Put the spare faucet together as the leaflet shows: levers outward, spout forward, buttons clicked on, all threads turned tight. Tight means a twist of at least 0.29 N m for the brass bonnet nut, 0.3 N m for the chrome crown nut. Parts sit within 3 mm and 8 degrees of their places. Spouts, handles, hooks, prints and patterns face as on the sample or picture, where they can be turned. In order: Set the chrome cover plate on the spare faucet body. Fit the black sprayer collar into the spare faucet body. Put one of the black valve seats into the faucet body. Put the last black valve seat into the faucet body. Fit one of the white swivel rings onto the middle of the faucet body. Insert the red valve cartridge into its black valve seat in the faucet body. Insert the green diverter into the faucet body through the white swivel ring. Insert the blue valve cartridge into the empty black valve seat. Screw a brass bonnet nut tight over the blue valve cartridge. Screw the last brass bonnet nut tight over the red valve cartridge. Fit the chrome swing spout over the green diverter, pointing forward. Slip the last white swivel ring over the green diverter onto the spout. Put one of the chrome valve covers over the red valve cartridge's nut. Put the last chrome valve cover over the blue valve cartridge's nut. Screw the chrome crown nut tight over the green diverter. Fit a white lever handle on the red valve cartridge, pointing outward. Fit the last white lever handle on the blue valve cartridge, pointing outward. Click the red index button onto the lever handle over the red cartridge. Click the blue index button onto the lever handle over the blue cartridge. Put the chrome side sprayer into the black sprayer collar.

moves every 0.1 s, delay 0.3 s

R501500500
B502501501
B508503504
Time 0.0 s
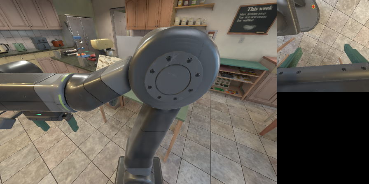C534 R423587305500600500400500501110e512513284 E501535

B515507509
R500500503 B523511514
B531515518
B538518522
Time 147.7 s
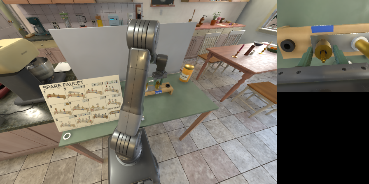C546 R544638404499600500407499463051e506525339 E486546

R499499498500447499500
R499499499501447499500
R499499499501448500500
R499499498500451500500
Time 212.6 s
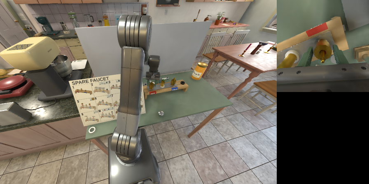C546 R531638402500600501400500507051e499522336 E486546

R500500499500461500500
R500499499500470500500
R499499498500483500500
R499499498500494500500
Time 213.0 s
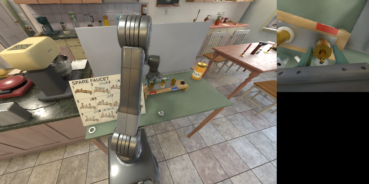C546 R530638402500600501423500436051e499522336 E486546

hold
hold
R500499499500500499460
R500499499500500499460
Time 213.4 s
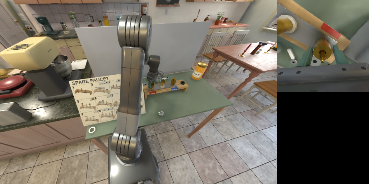C546 R530638402499600501439500421051e499522336 E486546

R499499499500500500460
hold
R499500499500500500460
R500500498500500500490
R499500498500501500490
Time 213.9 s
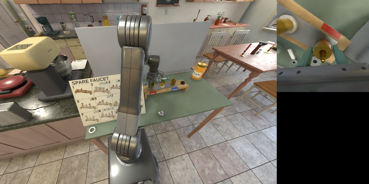C546 R530638402500600500439500421050e499522336 E486546

R499500498500509500490
R499500498500519500500
R499500498501525500500
R499500498501527500500
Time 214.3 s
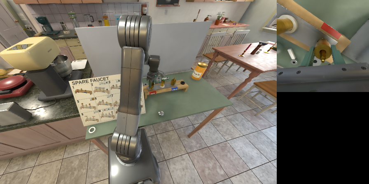C546 R530638402500600500437500422041e499522336 E486546

R499500498501527500500
R499500498501526500500
R499500498501521500500
R499500498501515500500
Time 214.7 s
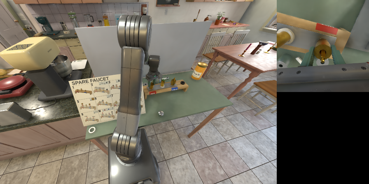C546 R530638402500600500414500449041e499522336 E486546

R499499498500494500500
hold
hold
hold
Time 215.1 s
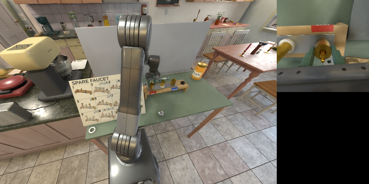C546 R530638402500600501405500470041e499522336 E486546

hold
R499499498500504500500
R499499498500509500500
R499499498500508500500
hold
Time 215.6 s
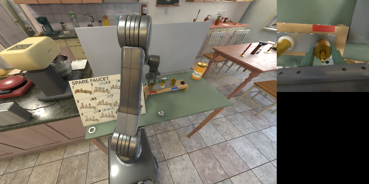C546 R530638402500600501407500463041e499522335 E486546

hold
R499499498500502500515
hold
hold
